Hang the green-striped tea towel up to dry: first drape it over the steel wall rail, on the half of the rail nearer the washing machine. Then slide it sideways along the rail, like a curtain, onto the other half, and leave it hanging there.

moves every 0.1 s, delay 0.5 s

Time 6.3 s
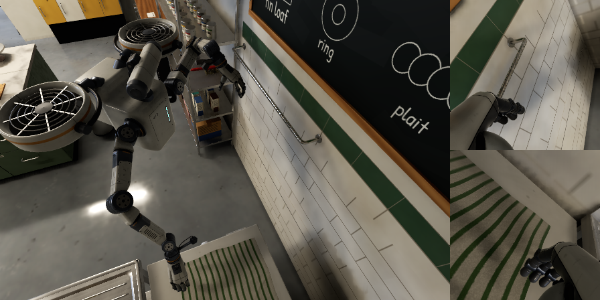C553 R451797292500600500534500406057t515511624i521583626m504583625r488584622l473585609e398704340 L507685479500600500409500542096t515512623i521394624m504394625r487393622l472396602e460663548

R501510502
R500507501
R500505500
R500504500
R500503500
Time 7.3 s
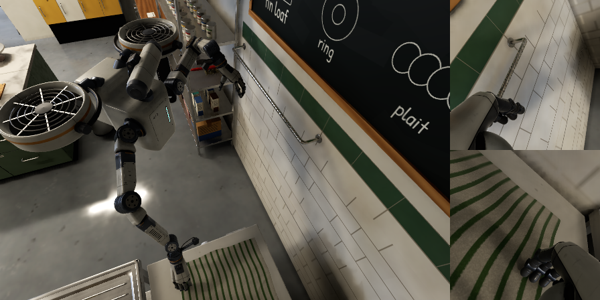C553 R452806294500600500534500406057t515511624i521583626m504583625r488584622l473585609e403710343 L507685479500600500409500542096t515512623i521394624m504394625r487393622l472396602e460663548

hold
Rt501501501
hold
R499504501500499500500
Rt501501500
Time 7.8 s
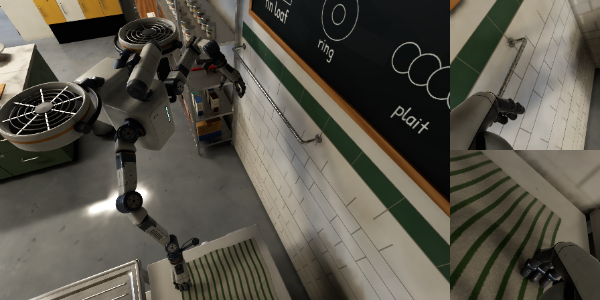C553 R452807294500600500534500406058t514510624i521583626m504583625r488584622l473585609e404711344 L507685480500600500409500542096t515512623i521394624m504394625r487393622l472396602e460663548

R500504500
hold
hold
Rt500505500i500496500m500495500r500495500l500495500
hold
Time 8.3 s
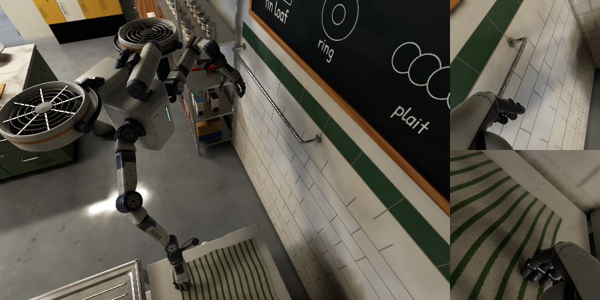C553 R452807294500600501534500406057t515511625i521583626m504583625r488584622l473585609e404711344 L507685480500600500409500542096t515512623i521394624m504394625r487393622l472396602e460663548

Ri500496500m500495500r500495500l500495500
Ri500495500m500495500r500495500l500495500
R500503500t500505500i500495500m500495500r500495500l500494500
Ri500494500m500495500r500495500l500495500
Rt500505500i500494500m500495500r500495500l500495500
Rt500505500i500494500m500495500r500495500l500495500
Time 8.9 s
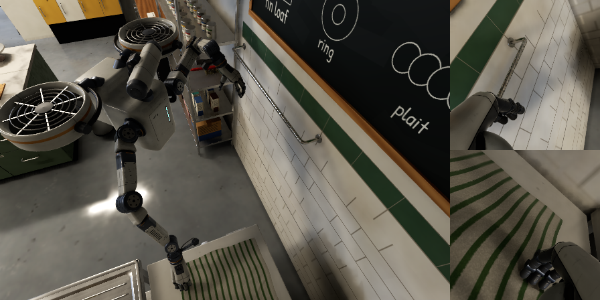C553 R452807294500600501534500406053t515511624i521580626m504579625r488580622l472581609e404711344 L507685480500600500409500542096t515512623i521394624m504394625r487393622l472396602e460663548

Rt500505500i500494500m500495500r500495500l500495500
Rt500506500i500493500m500495500r500495500l500495500
R500504501t500506500i500493500m500495500r500495500l500495500
Rt500506500i500493500m500495500r500495500l500495500
Rt501506500i500493500m500495500r500495500l500495500
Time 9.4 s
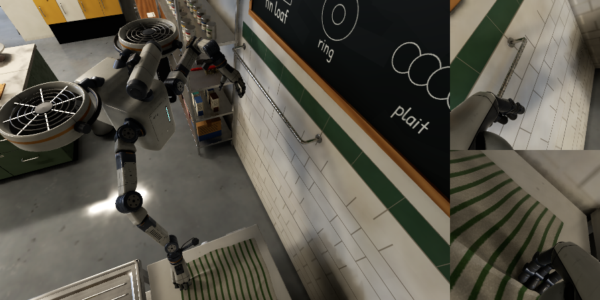C553 R452807294500600500534500406043t515514624i521572626m504572625r488572622l472573609e404711344 L507685480500600500409500542096t515512623i521394624m504394625r487393622l472396602e460663548

Rt501507500i500493500m500495500r500495500l500495500
R500503500t501507500i500493500m500495500r500495500l500495500
Rt501507500i500493499m500495500r500494500l500495500
Rt500507500i500492499m500495500r500494500l500495500
Rt500507500i500493499m500495500r500494500l500495500
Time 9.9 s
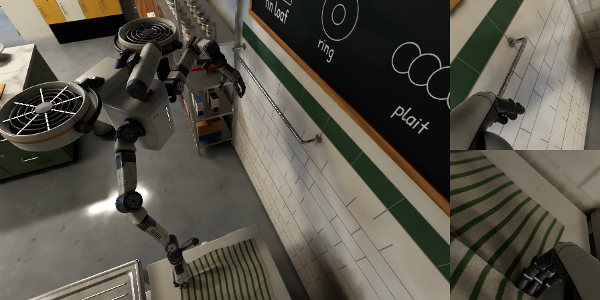C553 R452807294500600500534500406030t514519625i521563626m504565625r488565622l472565609e404711344 L507685480500600500409500542096t515512623i521394624m504394625r487393622l472396602e460663548

Rt500508500m500495500r500494500l501495500
Rt500508500i500495499m500494500r500494500l501495500
Rt500508500m500494500r500494500l500495500
Rt501508499m500494499r500495499l500495500
Rm500495499
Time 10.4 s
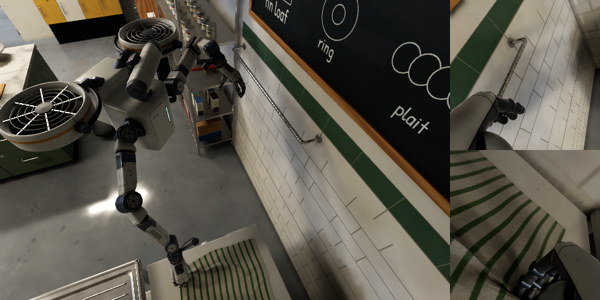C553 R452807294500600500534500406013t515527625i521552626m504557626r488556622l472558609e404711344 L507685480500600500409500542096t515512623i521394624m504394625r487393622l472396602e460663548

Rt502516495i499493497m500496498
Rt503528489i498486494m501494496
Rt505538481i497480490m501491494
hold
Rt505537481
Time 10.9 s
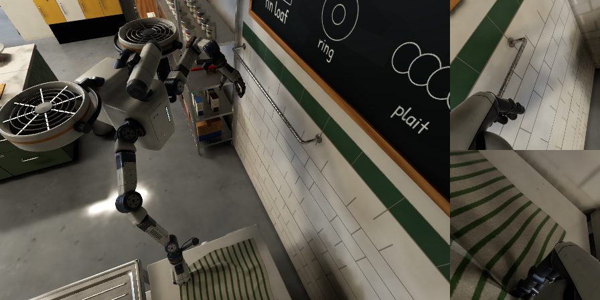C553 R452807294500600500534500406000t515534625i521548625m504549626r488548622l472550609e404711344 L507685480500600500409500542096t515512623i521394624m504394625r487393622l472396602e460663548

Rt505537481
hold
hold
hold
hold
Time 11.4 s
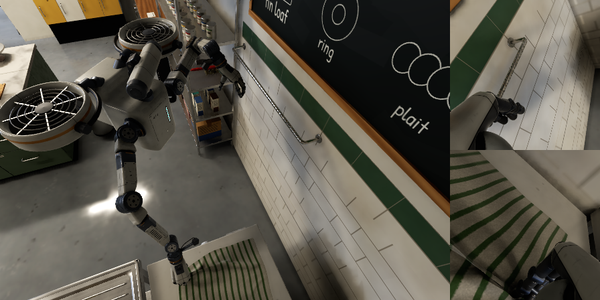C553 R452807294500600500534500406000t515537625i522548625m504548625r488547621l472549609e404711344 L507685480500600500409500542096t515512623i521394624m504394625r487393622l472396602e460663548

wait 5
Le506507500
Le510512500
Le510511499
L501500500e509510499
Le508509499
L500500500
Le505506499
R499501500 L500500499t500496501i500505501m500505500r500505500l500503502
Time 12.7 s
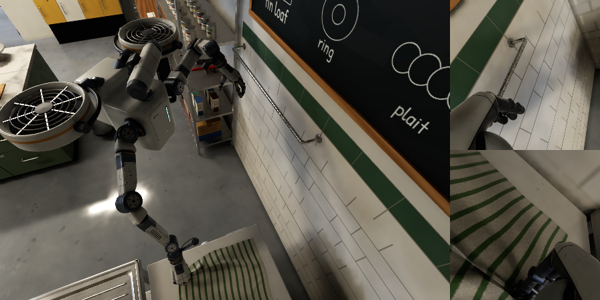C553 R452807294500600500534500406000t515537625i522548625m504548625r488547621l472549609e404711344 L507685479500600500409500542096t515512623i521394624m504394625r487393622l472396602e462666548

R499491500 L504503497497499500500
R500478500 L506505495493498499500i500504501m500505500r500505500l500503502
R500463500 L508508493489498499500t500495501i500502500m500500501l500502501
R500453501 L511510491486499498500t500498500i500501500m500501500
R502450502 L513512489485499498500
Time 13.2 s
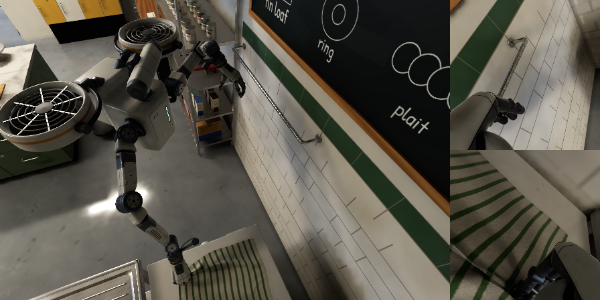C553 R452807294500600500534500406000t515537625i522548625m504548625r488547621l472549609e403711344 L507685480500600500410500543096t515512623i521394624m504394625r487393622l472396602e466670547

R504450504500500500500 L513512489485498498500
R507451508 L512512489485498498500
R508451511 L512511489484498498500e495527501
R510451512500499500500 L512512489484498498500
R511453513499499500500 L512512489485498498500
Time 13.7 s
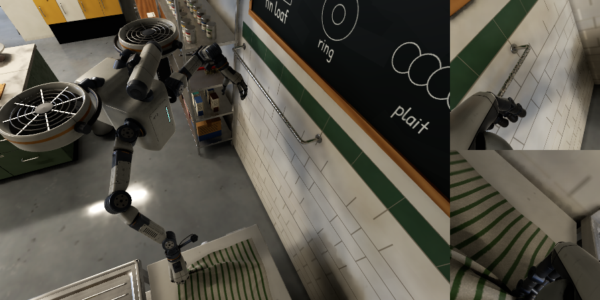C553 R452792294500600500534500406000t515537625i522548625m504547624r488547621l472549609e395701340 L510689476501599485409507540091t515506625i521401625m504398626r488399622l472400605e466678548

R513454514499499499500 L512511488485498499500
R514453515499499499500 L511512488485497499500
R514453517 L510512486485497499500
R514455518500499500500e505489498 L509510485485497499500
R516457518499498499500 L508509483485497499500
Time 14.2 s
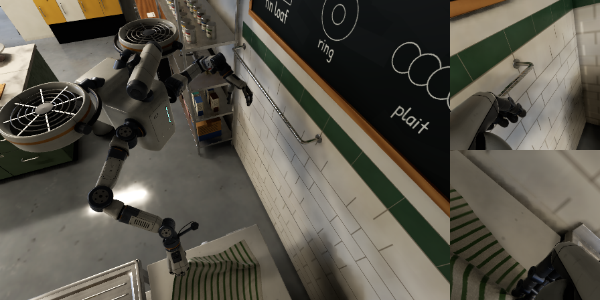C553 R456765298500600499535499406000t514537624i522548625m504547624r488547621l472549609e386691338 L517695469505591458408520533091t515506624i521400625m504400625r488399622l472400605e465693549

R517459520 L506510481485497500500
R519460524499499500500 L504509479485496500500
R521461526499499500500 L503508478485495500500
R523465528499498499500 L501507476486496501500
R525467530499498499500 L499507473486496502500
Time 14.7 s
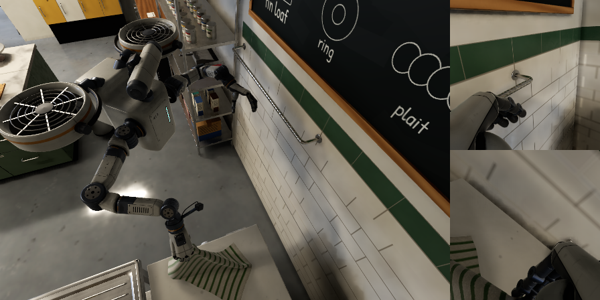C553 R464740307501600497537496407000t514537624i522548625m504547624r488547621l472549609e385686338 L523700460509575435407529521091t515506624i521400625m504400625r488399622l472400605e462703548

R526470532499499499500 L497505470485495502500
R526475533499499500500 L496504469486495502500
R528477536499499500500 L493504466486495503500
R528481536499499499500e535486511 L491503465487494504500
R529484537499498499500e535485514 L489501463487494505500
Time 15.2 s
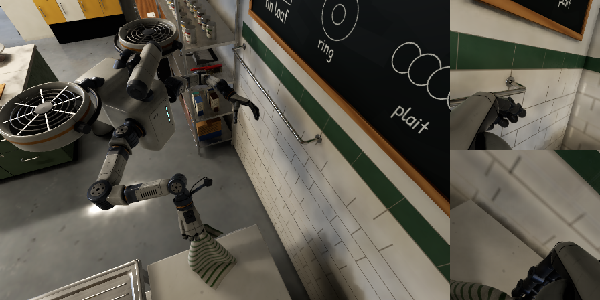C553 R474718319503600494539493408000t514537624i522548625m504547624r488547621l472549609e395681337 L525705448513555418406532506091t515506624i521400625m504400625r488399622l472400605e463712544

R529486538 L487500461487494505500
R530487540499499499500 L486500460487494506500e480526439
R529488539498499499500e534483524 L487500461488494506500e485515450
R530488541498498499500e532476529 L486500459487494506500e489508458
R529488538e528478531 L486500461488494505500e492504464
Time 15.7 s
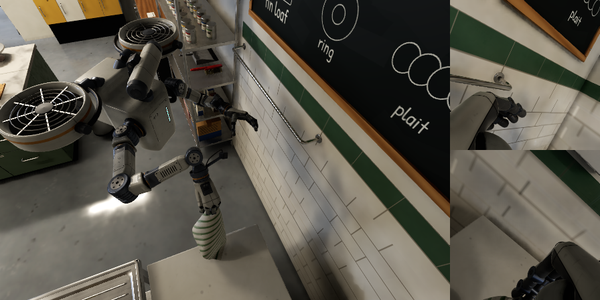C553 R489705338504600492541491409000t514537624i522548625m504547624r488547621l472549609e414674341 L522707430519533408404526489091t515506624i521400625m504400625r488399622l472400605e462737520

R526489533499499499500e525486529 L487499466489495504500e493501469
R520492526499499499500 L490499473491496503500e494500475
R515494520 L493500479494497503500e496499482
R510496514 L495500486496498502500e498499488
R505498507 L497500493498499501500e499499495
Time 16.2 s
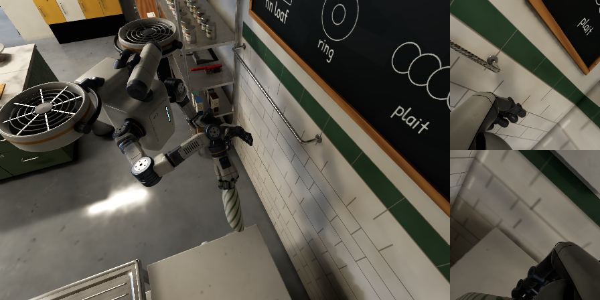C553 R506698359505599489543488411000t514537624i522548625m504547624r488547621l472549609e434665353 L514706407527513405404511474091t515506624i521400625m504400625r488399622l472400605e454749491

hold
hold
hold
hold
hold
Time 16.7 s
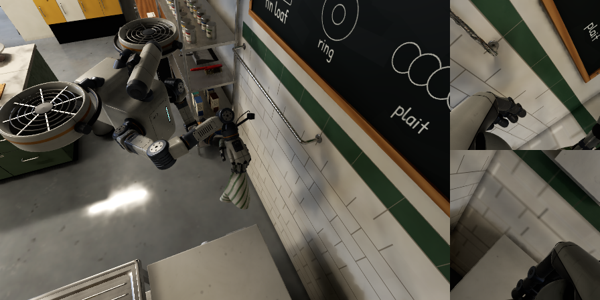C553 R516694372505599488544487411000t514537624i522548625m504547624r488547621l472549609e444661365 L509705394534501406406501466091t515506624i521400625m504400625r488399622l472400605e450749478

hold
hold
hold
hold
hold
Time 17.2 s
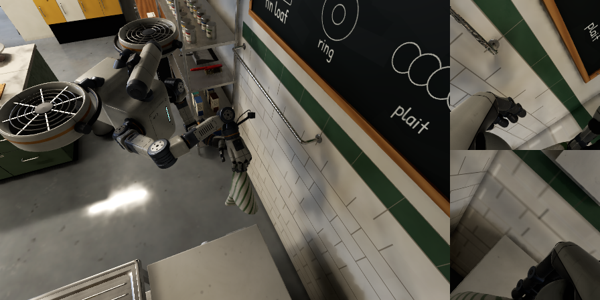C553 R517693373506599488544486411000t514537624i522548625m504547624r488547621l472549609e444660366 L509705393534500406406500466091t515506624i521400625m504400625r488399622l472400605e450749478

hold
hold
hold
hold
hold
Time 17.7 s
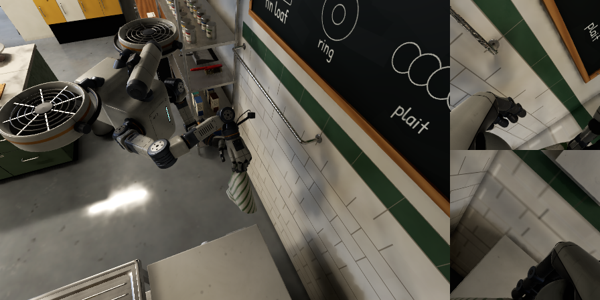C553 R517693373506599488545486411000t514537624i522548625m504547624r488547621l472549609e444660366 L509705393534500406406500466091t515506624i521400625m504400625r488399622l472400605e450749478

hold
hold
hold
hold
hold
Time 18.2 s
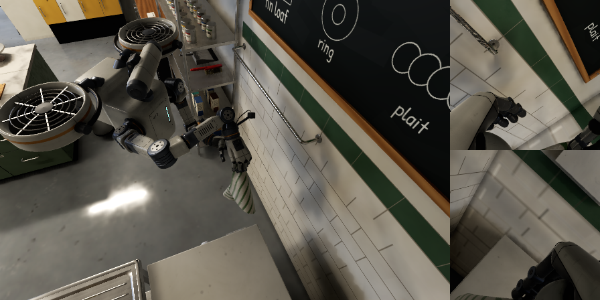C553 R517693373506599488544486411000t514537624i522548625m504547624r488547621l472549609e444660366 L509705393534500406406500466091t515506624i521400625m504400625r488399622l472400605e450749478

hold
hold
hold
hold
hold
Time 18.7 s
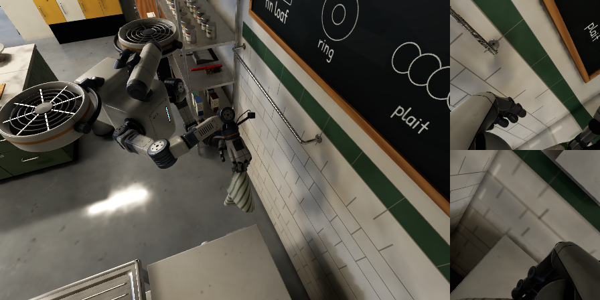C553 R517693373506599488544486411000t514537624i522548625m504547624r488547621l472549609e444660366 L509705393534500406406500466091t515506624i521400625m504400625r488399622l472400605e450749478

hold
hold
hold
hold
hold
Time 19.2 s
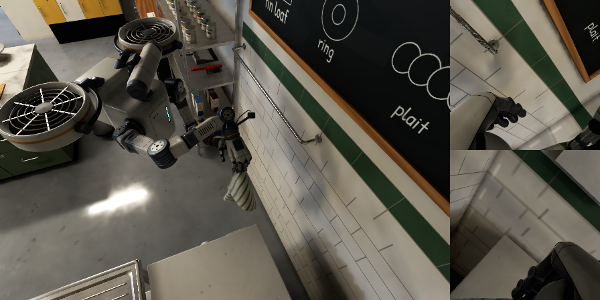C553 R517693373506599488544486411000t514537624i522548625m504547624r488547621l472549609e444660366 L509705393534500406406500466091t515506624i521400625m504400625r488399622l472400605e450749478

hold
hold
hold
hold
hold
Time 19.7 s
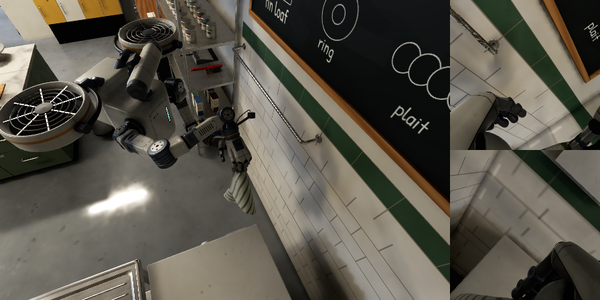C553 R517693373506599488544486411000t514537624i522548625m504547624r488547621l472549609e444660366 L509705393534500406406500466091t515506624i521400625m504400625r488399622l472400605e450749478

hold
hold
hold
hold
hold
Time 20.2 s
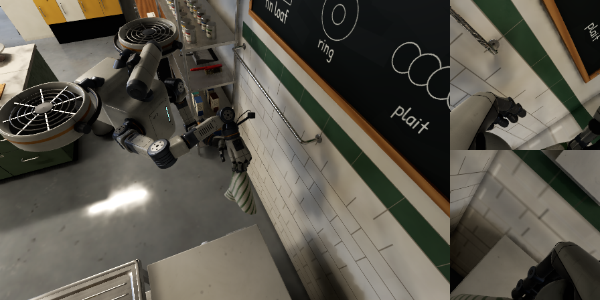C553 R517693373506599488544486411000t514537624i522548625m504547624r488547621l472549609e444660366 L509705393534500406406500466091t515506624i521400625m504400625r488399622l472400605e450749478

hold
hold
hold
hold
hold
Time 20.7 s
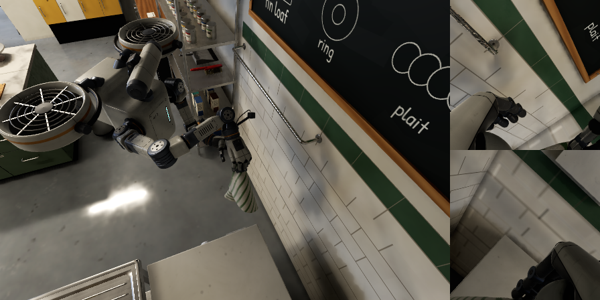C553 R517693373506599488544486411000t514537624i522548625m504547624r488547621l472549609e444660366 L509705393534500406406500466091t515506624i521400625m504400625r488399622l472400605e450749478

hold
hold
hold
hold
L503500491t500494500i500505500m500505500r500505500l500501500e509497496
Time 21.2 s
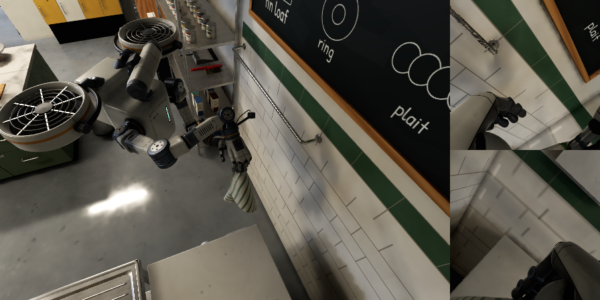C553 R517693373506599488544486411000t514537624i522548625m504547624r488547621l472549609e444660366 L509705393534500406406500466091t515506624i521400625m504400625r488399622l472400605e450749478

L507500482e519494491
L510499473t500494500i500505500m500505500r500505500l501500500e525489487
L512499467t500494500i500505500m500505500r500505500l500505503e528485483
L511499469t500494500i500505500m500505500r500505500l501516505e526484484
R500500500 L509500475500501500500t500494500i500505500m500505500r500505500l500501500e521486487
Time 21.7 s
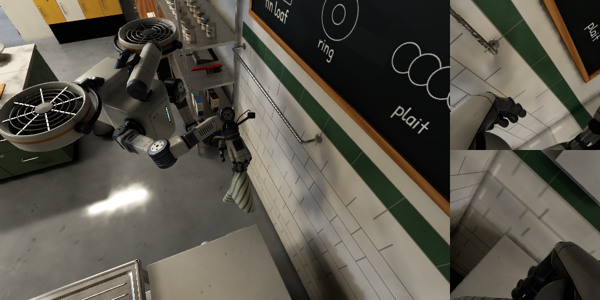C553 R517693373506599488544486411000t514537624i522548625m504547624r488547621l472549609e444660366 L509705393534500406406500466091t515506624i521400625m504400625r488399622l472400605e450749478

L507500483t500494500i500505500m500505500r500505500l500502501e515489491
L505500488t500495500i500505500m500505500r500505500l500507501e510492493
L502500494t500495500i500505500m500505500r500505500l500511502e505495496
L500499498t500495500i500505500m500505500r500505500l500508501e502498499
Lt500495500i500505500m500505500r500505500l500504500
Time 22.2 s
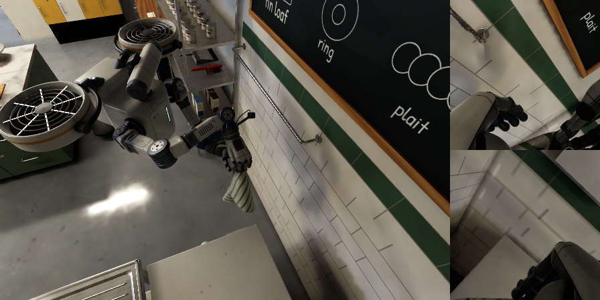C553 R517693373506599488544486411000t514537624i522548625m504547624r488547621l472549609e444661366 L514705379534500406406500466074t515497624i521409625m504407625r488407622l472406607e463742470

Li500505500m500505500r500505500l500505500
Lt500496500i500505500m500505500r500505500
Lt500496500i500505500m500505500r500505500l500504500
Li500505500m500505500r500505500l500504500
Lt500496500i500505500m500505500r500505500l500505500
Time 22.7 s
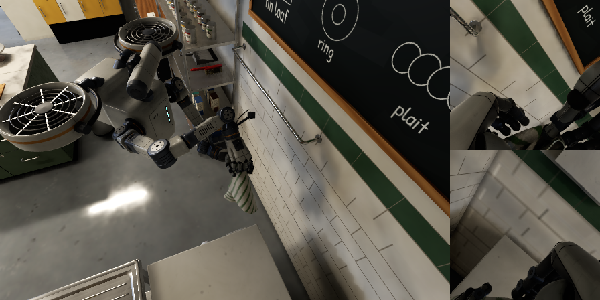C553 R517693373506599488544486411000t514537624i522548625m504547624r488547621l472549609e444660366 L516705373534500406406500466059t515489624i521416625m504415625r488414622l472417609e468739467

Lt500496500i500505500m500505500r500505500l500504500
Li500505500m500505500r500505500l500505500
Lt500496500i500505500m500505500r500505500l500505500
Lt500496500i500505500m500505500r500505500l500505500
Li500505500m500505500r500505500l500505500
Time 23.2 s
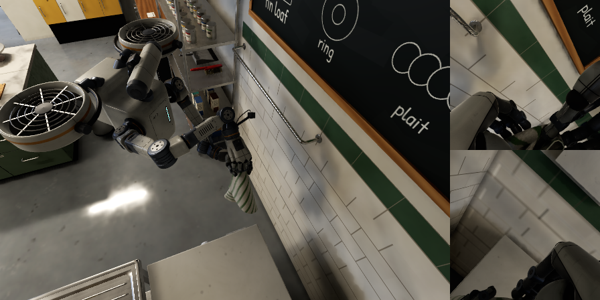C553 R517693373506599488544486411000t514537624i522548625m504547624r488547621l472549609e444661366 L516705373534500406406500466045t515483624i521424625m504423625r488422622l472423609e468739467

Lt499496500i500505500m500505500r500505500l500506500
Lt499496500i500505500m500505500r500505500l501506500
Lt500496500i500505500m500505500r500505500l501506500
Lt500495500i500506500m500505500r500505500l500506500
Lt500495500i500506500m500505500r500505500l500506500
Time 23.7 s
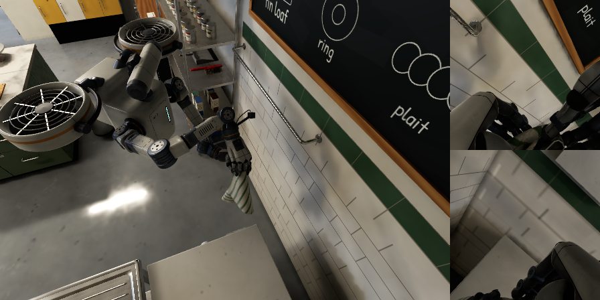C553 R517693373506599488544486411000t514537624i522548625m504547624r488547621l472549609e444661366 L516705373534500406406500466032t515478624i521432625m504430625r488430622l472431609e468739467

Lt500495500i500506500m500505500r500505500l500506500
Lt500495500i500506500m500505500r500505500l500506500
Lt500495500i500506500m500505500r500505500l500506500
Lt500495500i500507499m500505500r500505500l500506500
Lt500495500i500507499m500505500r500505500
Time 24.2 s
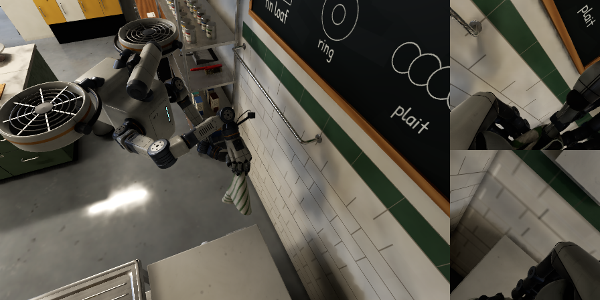C553 R517693373506599488544486411000t514537624i522548625m504547624r488547621l472549609e444661366 L516705373534500406406500466019t515472624i521439626m504438625r488437622l473440609e468739467

Lt500494500m500506500r500505500
Lt500493500m500506500r500505500
Lt500496499m500502499r500505500
Lt502481494i499511496m500505497
Lt503468486i498517492m500508495
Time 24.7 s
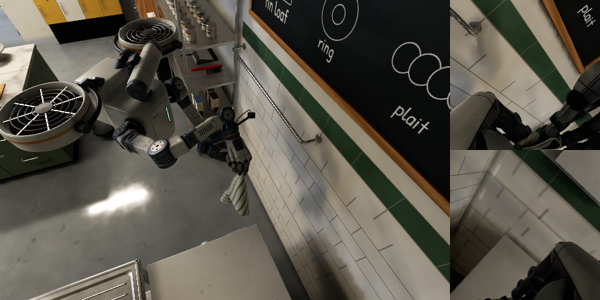C553 R517693373506599488544486411000t514537624i522548625m504547624r488547621l472549609e444661366 L516705373534500406406500466004t515465625i521447626m504445626r488445622l472449610e468739467

Lt505459480i497522489m501511494
Lt505460480
hold
hold
hold
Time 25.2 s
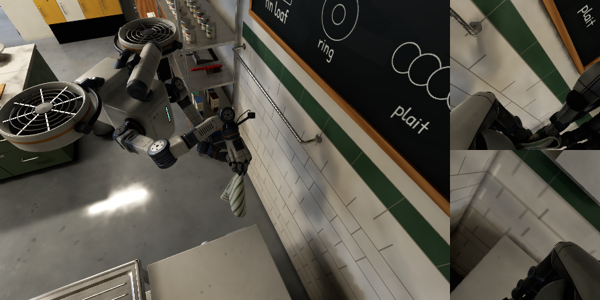C553 R517693373506599488544486411000t514537624i522548625m504547624r488547621l472549609e444661366 L516705373534500406406500466000t515465626i521450626m504450626r488452622l472451610e468739467

hold
hold
hold
hold
hold
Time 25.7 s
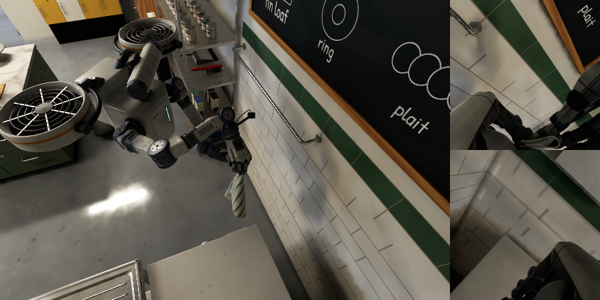C553 R517693373506599488544486411000t514537624i522548625m504547624r488547621l472549609e444661366 L516705373534500406406500466000t516463625i522449626m508451625r488453622l472451610e468739467

hold
hold
hold
hold
hold
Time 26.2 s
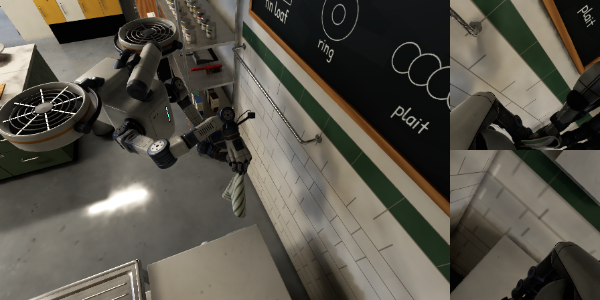C553 R517693373506599488544486411000t514537624i522548625m504547624r488547621l472549609e444661366 L516705373534500406406500466000t516463625i522449626m508451625r488453622l472451610e468739467

hold
hold
hold
hold
hold
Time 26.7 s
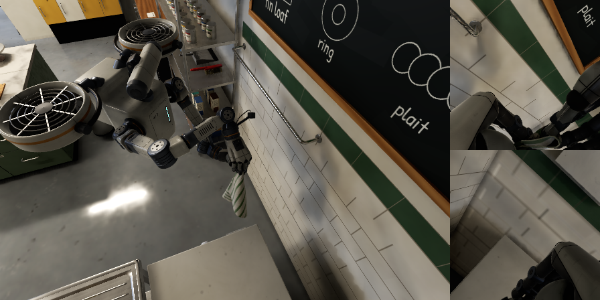C553 R517693373506599488544486411000t514537624i522548625m504547624r488547621l472549609e444661366 L516705373534500406406500466000t516463625i522449626m508451625r488453622l472451610e468739467

hold
hold
hold
hold
hold
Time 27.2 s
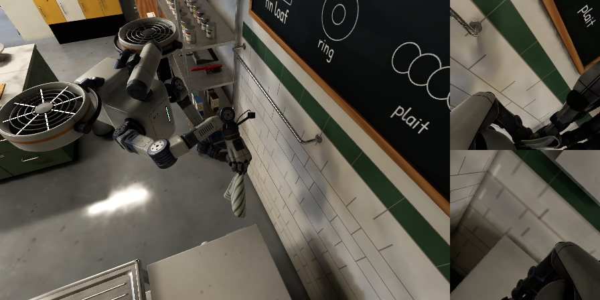C553 R517693373506599488544486411000t514537624i522548625m504547624r488547621l472549609e444661366 L516705373534500406406500466000t516463625i522449626m508451625r488453622l472451610e468739467

hold
hold
hold
hold
hold
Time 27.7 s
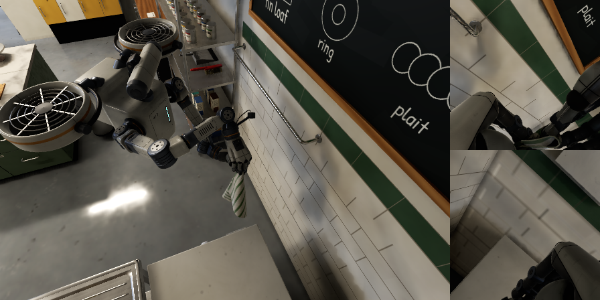C553 R517693373506599488544486411000t514537624i522548625m504547624r488547621l472549609e444661366 L516705373534500406406500466000t516463625i522449626m508451625r488453622l472451610e468739467

hold
hold
hold
Rt505535482i497481490m501492496
Rt503523490i498492496m500501499r499508502l498507501
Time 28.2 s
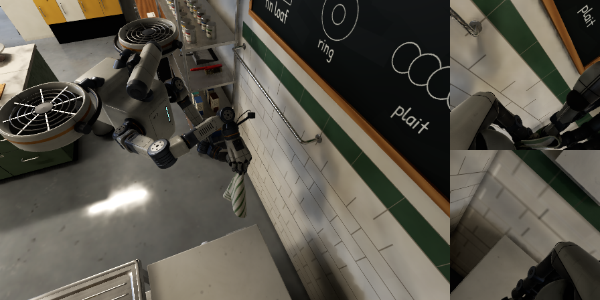C553 R517693373506599488544486411000t514537624i522548625m504547624r488547621l472549609e444661366 L516705373534500406406500466000t516463625i522449626m508451625r488453622l472451610e468739467

Rt501498499i500512501m500515501r499517502l497517502
Rt501479501i500527501m500526503r499525501l500529500
Rt501474501i500527499m501523501r500524499
Rt500478500i500519499r501515499
Rt500492499m500508499r501508499l501506499 L500500500
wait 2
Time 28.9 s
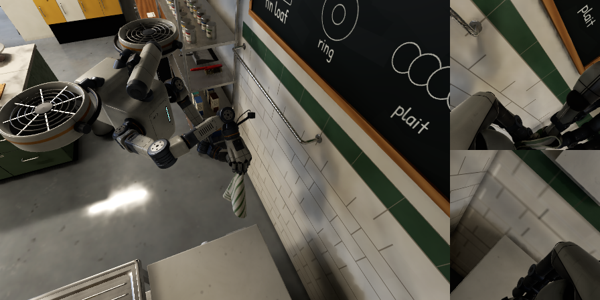C553 R517693373506599488544486411000t514539624i521552626m504551624r487554623l471555610e444661366 L516705373534500406406500466000t516463625i522449626m508451625r488453622l472451610e468739467

hold
hold
hold
hold
hold
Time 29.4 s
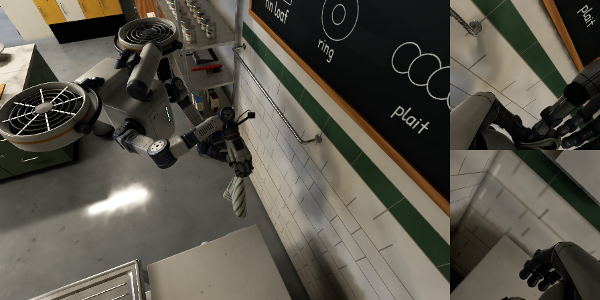C553 R517693373506599488544486411047t515515624i521578625m504577626r487578622l472580609e444660366 L516705373534500406406500466000t516463625i522449626m508451625r488453622l472451610e468739467

R499498500
R494489498e493488499
R487480494e486480496
R474479486500499500500e474479485
R463485479499497500500e464486473 L500499502
R458494474499497499500e459496468 L503494509500498500500
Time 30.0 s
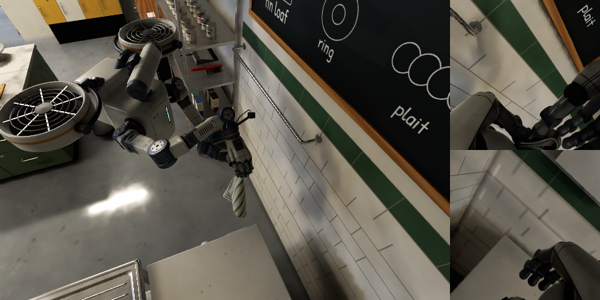C553 R517693373506599488544486411047t515515624i521578625m504578626r487578622l472580609e444660366 L516705373534500406406500466000t516463625i522449626m508451625r488453622l472451610e468739467

R456501473500497500500e457505467 L508488520500497500500
R456505472500497500500 L512481532500496500500
R456506472499497500500 L514476540500496500500e519494522
R456507472499497500500 L515474542500496500500e526489526
R456507471499497500500 L516473542500495500500e522489524
